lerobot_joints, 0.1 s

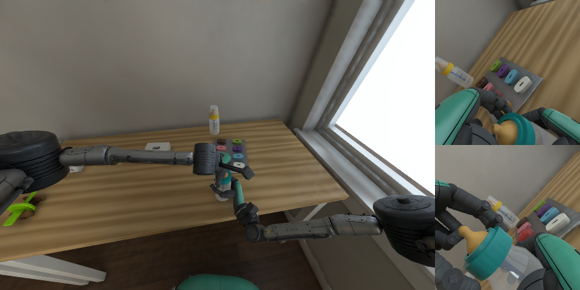R joints 61 33 -117 99 -60 -62 -145, 448 37 76, 40 91 -8, 92 -40 1, 24, tips 16 24 122, 21 67 124, 4 58 124, -12 64 121, -28 80 109. L joints 81 37 -96 119 38 -72 75, 438 12 131, 1 2 -100, -96 29 0, 68, tips 15 -5 125, 24 -88 125, 6 -89 125, -10 -40 66, -22 -39 59. Torso joints 292. Base. Head 4 38. Camera 119 6 574, 74 5 -67, 7 -100 -1
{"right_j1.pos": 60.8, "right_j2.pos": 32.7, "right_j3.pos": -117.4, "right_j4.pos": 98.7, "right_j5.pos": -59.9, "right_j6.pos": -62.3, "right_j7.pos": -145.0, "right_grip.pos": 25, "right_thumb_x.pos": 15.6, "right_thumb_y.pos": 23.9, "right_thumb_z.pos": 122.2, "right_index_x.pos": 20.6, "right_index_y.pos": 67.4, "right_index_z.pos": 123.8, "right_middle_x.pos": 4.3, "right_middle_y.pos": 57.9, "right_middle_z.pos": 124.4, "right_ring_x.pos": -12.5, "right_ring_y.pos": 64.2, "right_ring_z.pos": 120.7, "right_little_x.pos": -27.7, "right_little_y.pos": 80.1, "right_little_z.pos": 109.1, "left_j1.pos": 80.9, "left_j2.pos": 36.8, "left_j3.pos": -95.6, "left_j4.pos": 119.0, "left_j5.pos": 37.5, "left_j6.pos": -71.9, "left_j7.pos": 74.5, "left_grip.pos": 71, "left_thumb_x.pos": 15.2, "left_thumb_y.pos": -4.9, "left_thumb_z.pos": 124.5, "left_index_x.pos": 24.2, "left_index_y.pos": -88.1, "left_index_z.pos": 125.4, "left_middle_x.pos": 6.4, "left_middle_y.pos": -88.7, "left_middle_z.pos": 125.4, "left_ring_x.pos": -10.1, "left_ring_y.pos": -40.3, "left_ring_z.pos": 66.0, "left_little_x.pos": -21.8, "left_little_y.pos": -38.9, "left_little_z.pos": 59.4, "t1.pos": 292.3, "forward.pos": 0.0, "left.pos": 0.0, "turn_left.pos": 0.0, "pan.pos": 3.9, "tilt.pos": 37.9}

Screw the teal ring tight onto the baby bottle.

{"right_j1.pos": 61.0, "right_j2.pos": 32.9, "right_j3.pos": -117.4, "right_j4.pos": 99.1, "right_j5.pos": -59.7, "right_j6.pos": -62.2, "right_j7.pos": -145.3, "right_grip.pos": 9, "right_thumb_x.pos": 16.7, "right_thumb_y.pos": 50.0, "right_thumb_z.pos": 115.1, "right_index_x.pos": 20.3, "right_index_y.pos": 54.4, "right_index_z.pos": 121.0, "right_middle_x.pos": 4.7, "right_middle_y.pos": 48.9, "right_middle_z.pos": 120.9, "right_ring_x.pos": -12.0, "right_ring_y.pos": 58.6, "right_ring_z.pos": 119.0, "right_little_x.pos": -27.8, "right_little_y.pos": 79.4, "right_little_z.pos": 109.2, "left_j1.pos": 79.4, "left_j2.pos": 30.1, "left_j3.pos": -94.2, "left_j4.pos": 116.6, "left_j5.pos": 35.6, "left_j6.pos": -88.3, "left_j7.pos": 92.5, "left_grip.pos": 71, "left_thumb_x.pos": 15.5, "left_thumb_y.pos": -4.4, "left_thumb_z.pos": 124.5, "left_index_x.pos": 24.2, "left_index_y.pos": -88.6, "left_index_z.pos": 125.4, "left_middle_x.pos": 6.4, "left_middle_y.pos": -88.6, "left_middle_z.pos": 125.3, "left_ring_x.pos": -10.1, "left_ring_y.pos": -40.4, "left_ring_z.pos": 65.9, "left_little_x.pos": -21.4, "left_little_y.pos": -39.4, "left_little_z.pos": 59.0, "t1.pos": 291.0, "forward.pos": 0.0, "left.pos": 0.0, "turn_left.pos": 0.0, "pan.pos": 3.9, "tilt.pos": 38.0}
